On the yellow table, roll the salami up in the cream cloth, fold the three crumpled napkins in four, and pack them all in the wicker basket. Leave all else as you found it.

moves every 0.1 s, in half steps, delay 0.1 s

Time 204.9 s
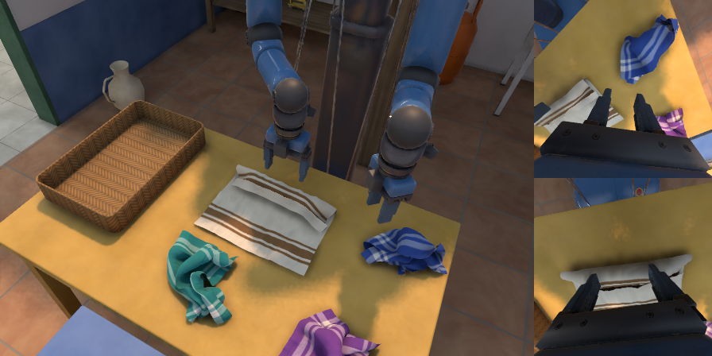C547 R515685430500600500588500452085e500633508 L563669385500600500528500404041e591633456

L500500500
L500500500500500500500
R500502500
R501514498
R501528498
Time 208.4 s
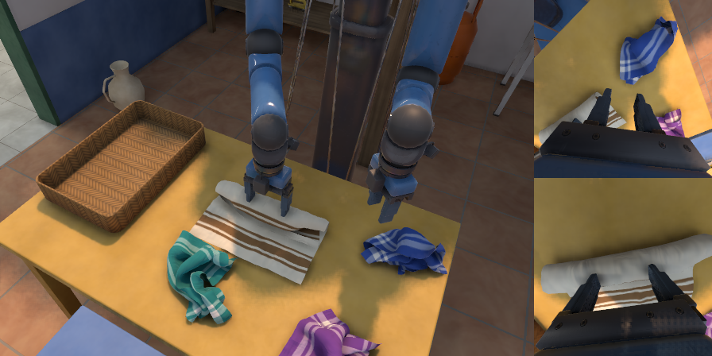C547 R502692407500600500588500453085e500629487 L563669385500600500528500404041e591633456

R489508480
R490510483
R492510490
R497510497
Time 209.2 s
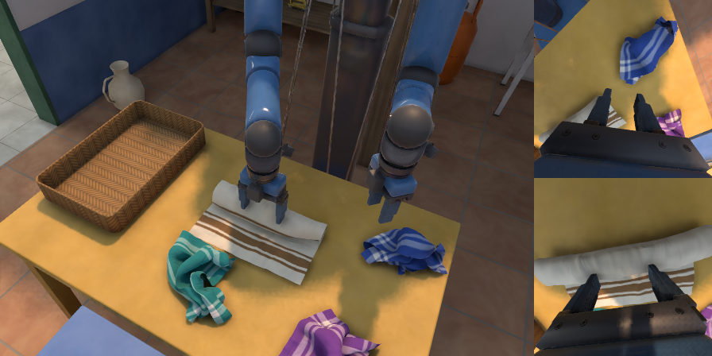C547 R500692403500600500588500453085e499628483 L563669385500600500528500404041e591633456

R509484521
R516488533
R522496541
R521512537
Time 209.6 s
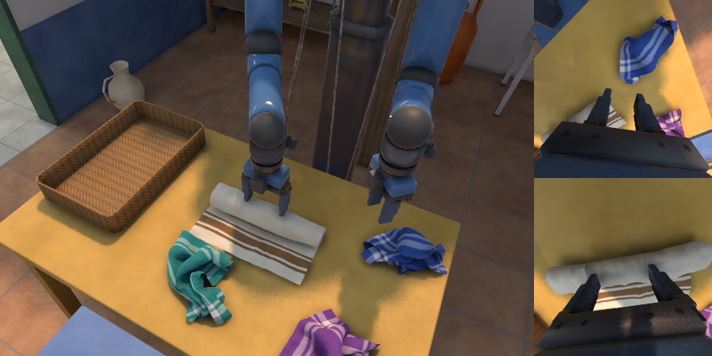C547 R503690409500600500588500453085e500630489 L563669385500600500528500404041e591633456

R516524527
R507518514
hold
hold
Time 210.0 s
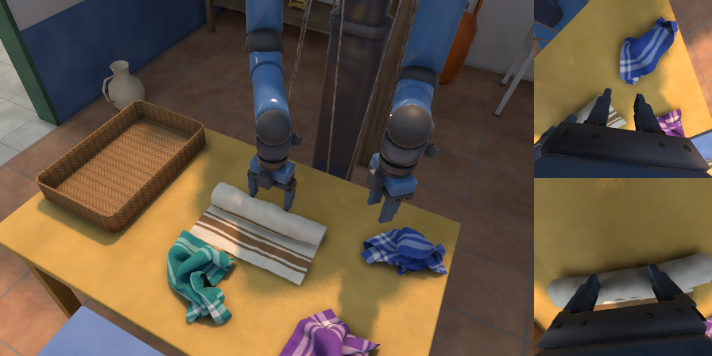C547 R505693413500600500588500453085e500631493 L563669385500600500528500404041e591633456

hold
hold
hold
R500502500
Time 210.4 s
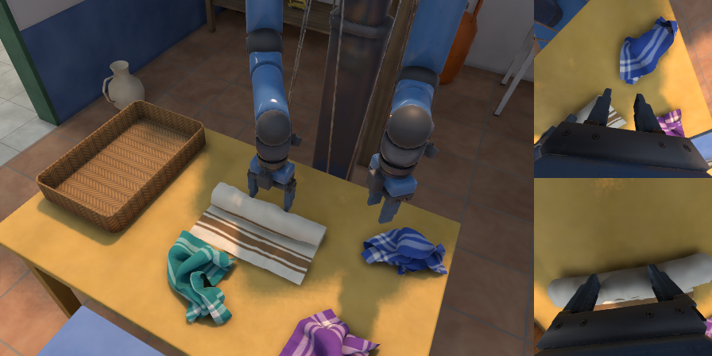C547 R505693413500600500588500453085e500631493 L563669385500600500528500404041e591633456

R499502498
R496500491
R491498485
R489500480
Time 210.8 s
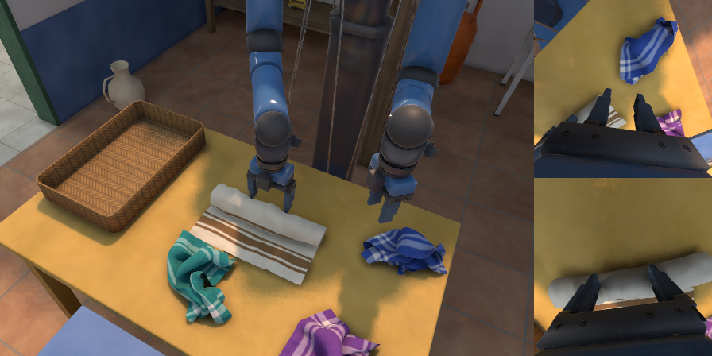C547 R504693411500600500588500453085e500630491 L563669385500600500528500404041e591633456

R489502479
R489502479
R487502478
R486504476
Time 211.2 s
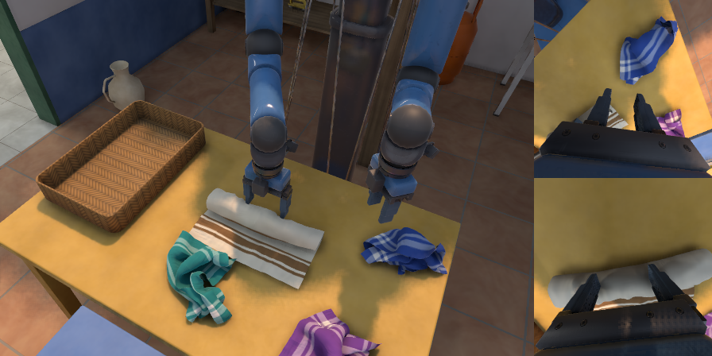C547 R502693407500600500588500453085e500629486 L563669385500600500528500404041e591633456

R484502473
R484502473
R484502473500502500500
R486502474
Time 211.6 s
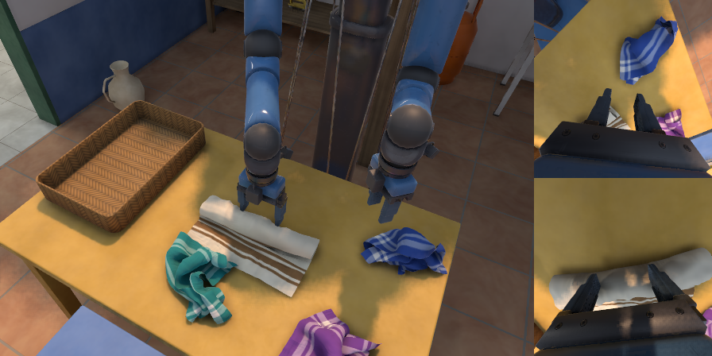C547 R498693401500600500588500452085e499627480 L563669385500600500528500404041e591633456

R486502474500500500500
R484502473
R484502473
R486504474
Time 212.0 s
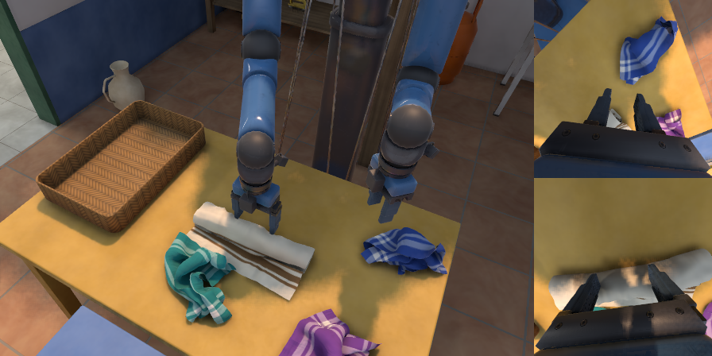C547 R495693395500600500588500452085e498624474 L563669385500600500528500404041e591633456

R488506476
R488506476
R487506478
R487508478
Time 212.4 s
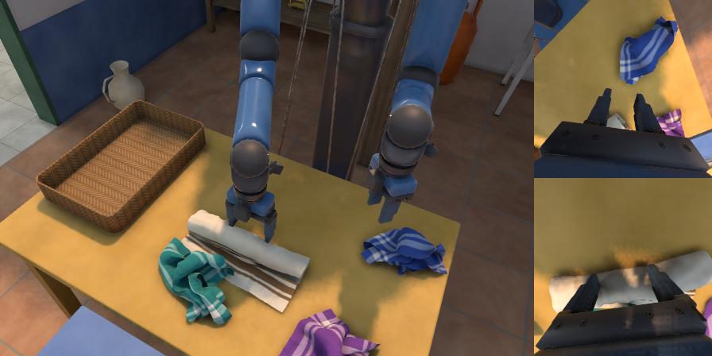C547 R493694390500600500588500452085e497621468 L563669385500600500528500404041e591633456

R489508480
R490508483
R491506485
hold
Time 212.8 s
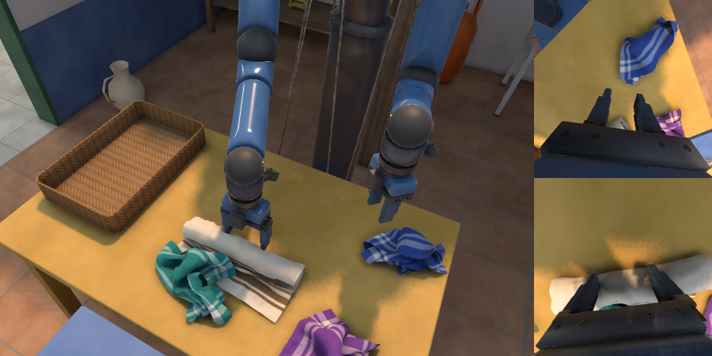C547 R490695386501600500588500452085e496618463 L563669385500600500528500404041e591633456

hold
hold
R502476507499484502495
R507456514499468502492
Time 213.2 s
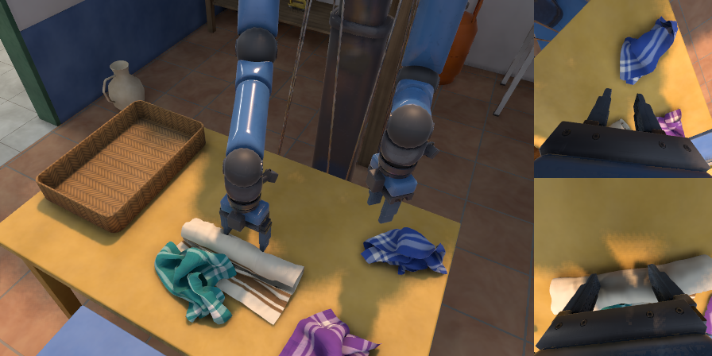C547 R490693386500600500590500457085e496619464 L563669385500600500528500404041e591633456

R506466510499462504493
R501486504498462508500
R498496499497464510500
R499498498497464510497
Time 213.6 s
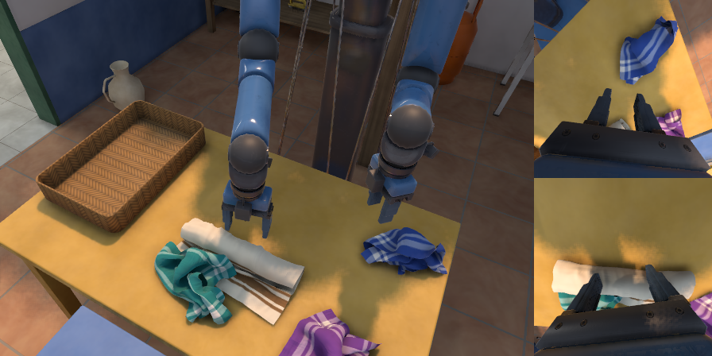C547 R491689387495600498599504484078e497621468 L563669385500600500528500404041e591633456

R497500495497464510500
R497500495497464510494
R495500495496464509500
R495500495496464509497
